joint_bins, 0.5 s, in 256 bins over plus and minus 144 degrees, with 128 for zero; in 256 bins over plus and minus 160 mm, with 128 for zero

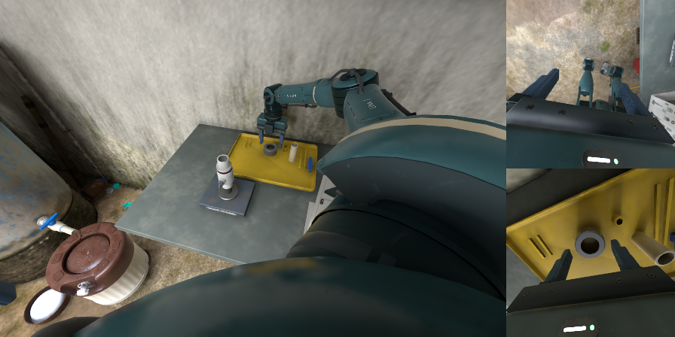R joints 81 61 -107 53 -78 68 -123, 484 -559 834, -1 0 -100, -92 -39 1, 72. L joints 101 49 -76 130 -69 102 -96, 313 163 1096, 0 0 -100, 0 -100 0, 110. Torso joints 411. Base. Head -45 46. Camera 86 -57 1340, 49 -49 -72, -71 -71 0

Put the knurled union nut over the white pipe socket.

125 126 128 125 129 126 126 168 128 128 128 128 128 128 128 255 128 128 128 128 128 128
